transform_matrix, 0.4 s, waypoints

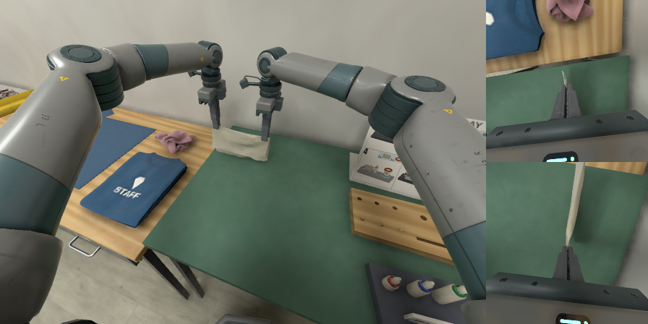R 721 -5 158, 0 0 -100, 97 -25 0, 2. L 779 197 159, 1 0 -100, 97 -25 1, 2. Base. Head 7 43. Camera 140 11 566, 72 9 -68, 12 -99 0
right matrix: 0.251 0.968 0.001 0.721 0.968 -0.251 0.002 -0.005 0.002 0.001 -1.000 0.158; gripper: 0.002
left matrix: 0.245 0.969 0.007 0.779 0.969 -0.245 0.005 0.197 0.006 0.006 -1.000 0.159; gripper: 0.002
base: 0.000 0.000 0.000
head: 0.118 0.749

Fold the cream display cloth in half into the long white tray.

right matrix: 0.251 0.968 0.000 0.690 0.968 -0.251 0.002 -0.007 0.002 -0.001 -1.000 0.211; gripper: 0.003
left matrix: 0.245 0.969 0.005 0.748 0.969 -0.245 0.006 0.197 0.007 0.003 -1.000 0.212; gripper: 0.003
